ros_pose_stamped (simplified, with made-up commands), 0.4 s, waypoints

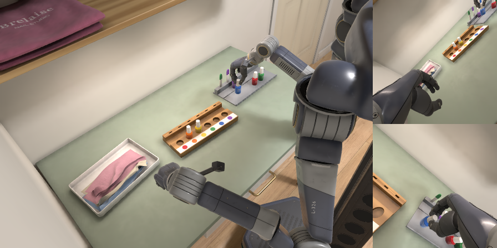R 475 -273 116, 1 0 -100, 97 -23 1, 8, tips 15 35 124, 23 58 126, 6 58 125, -10 42 56, -22 42 51. L 393 348 158, 8 -4 -100, -86 50 -9, 21, tips 15 -28 124, 23 -65 125, 6 -65 125, -10 -40 66, -21 -39 59. Base. Camera 64 702 895, 43 -57 -70, -84 -53 -8
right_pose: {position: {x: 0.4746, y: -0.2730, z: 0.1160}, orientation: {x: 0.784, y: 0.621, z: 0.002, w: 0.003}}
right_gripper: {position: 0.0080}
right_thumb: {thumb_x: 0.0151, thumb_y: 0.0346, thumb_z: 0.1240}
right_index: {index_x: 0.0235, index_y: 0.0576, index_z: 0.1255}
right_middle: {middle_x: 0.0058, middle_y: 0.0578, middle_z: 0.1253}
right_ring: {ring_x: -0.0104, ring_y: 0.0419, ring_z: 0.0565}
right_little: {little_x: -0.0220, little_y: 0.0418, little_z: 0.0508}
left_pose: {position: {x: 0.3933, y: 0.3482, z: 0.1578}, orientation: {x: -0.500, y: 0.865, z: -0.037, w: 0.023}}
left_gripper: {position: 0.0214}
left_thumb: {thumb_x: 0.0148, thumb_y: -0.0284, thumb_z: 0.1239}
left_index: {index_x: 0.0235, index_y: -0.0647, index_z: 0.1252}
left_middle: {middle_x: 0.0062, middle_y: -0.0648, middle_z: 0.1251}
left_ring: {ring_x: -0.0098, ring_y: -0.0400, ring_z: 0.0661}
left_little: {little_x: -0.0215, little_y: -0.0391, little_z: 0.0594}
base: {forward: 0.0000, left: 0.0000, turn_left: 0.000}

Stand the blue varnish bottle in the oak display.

right_pose: {position: {x: 0.4779, y: -0.2086, z: 0.1166}, orientation: {x: 0.766, y: 0.642, z: 0.008, w: 0.006}}
right_gripper: {position: 0.0000}
right_thumb: {thumb_x: 0.0162, thumb_y: 0.0500, thumb_z: 0.1189}
right_index: {index_x: 0.0219, index_y: 0.0495, index_z: 0.1225}
right_middle: {middle_x: 0.0055, middle_y: 0.0491, middle_z: 0.1212}
right_ring: {ring_x: -0.0103, ring_y: 0.0428, ring_z: 0.0556}
right_little: {little_x: -0.0215, little_y: 0.0418, little_z: 0.0506}
left_gripper: {position: 0.0215}
left_thumb: {thumb_x: 0.0146, thumb_y: -0.0284, thumb_z: 0.1243}
left_index: {index_x: 0.0236, index_y: -0.0655, index_z: 0.1251}
left_middle: {middle_x: 0.0062, middle_y: -0.0654, middle_z: 0.1250}
left_ring: {ring_x: -0.0098, ring_y: -0.0399, ring_z: 0.0662}
left_little: {little_x: -0.0209, little_y: -0.0394, little_z: 0.0587}
